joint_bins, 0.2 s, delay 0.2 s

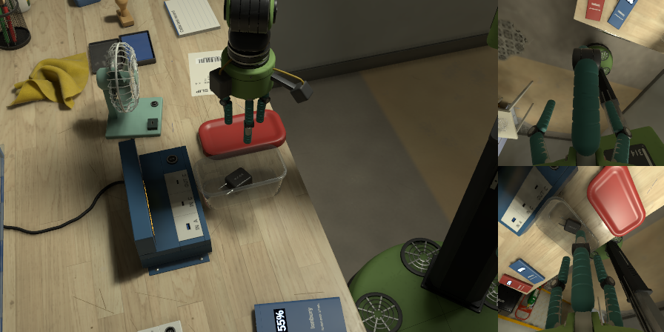R joints -17 126 -31 123 -83 30 -100, 301 -448 1056, 4 -5 -100, -80 -60 0, 49. L joints 110 12 -89 79 -72 98 -111, 477 -1 1290, 0 0 -100, 0 -100 0, 102. Torso joints 909. Camera 887 -85 1761, -55 -34 -76, -50 87 -2

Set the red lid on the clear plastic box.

126 129 103 136 115 110 144 158 128 128 128 127 128 128 127 255 128
